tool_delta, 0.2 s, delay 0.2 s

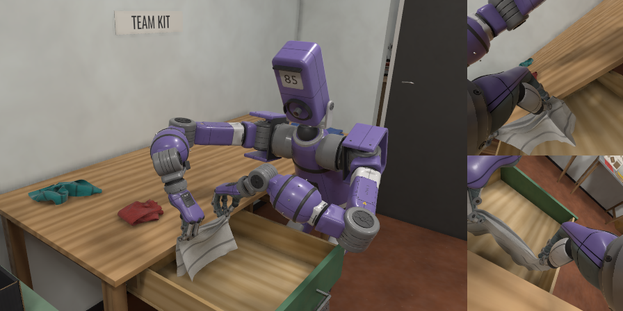R -117 628 1028, -19 97 14, 78 24 -58, 0, tips 13 40 125, 22 49 125, 5 50 126, -13 47 122. L -12 629 1170, -19 97 14, 79 23 -57, 0, tips 16 -38 125, 21 -50 125, 4 -49 126, -13 -48 121. Base. Camera 1491, 1 35 94, 100 -3 0

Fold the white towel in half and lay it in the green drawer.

R500514547509500500501t506536482i497479490m500490494r500500500 L500513548509500500500t504466483i498521489m501511494r500501500 B500500500
